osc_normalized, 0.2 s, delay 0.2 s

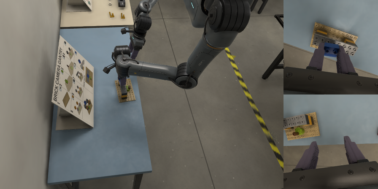R 295 -131 143, 29 15 -95, 14 -98 -11, 60. L 361 42 120, 0 0 -100, 26 -97 0, 31. Base. Camera 414 840 1127, -12 -57 -82, -99 11 7

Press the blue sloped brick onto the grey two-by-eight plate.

[0.000, 0.000, 0.000, 0.000, 0.000, 0.000, -0.27, 0.004, -0.021, -0.042, 0.011, -0.002, -0.038, 0.57, 0.000, 0.000, 0.000]
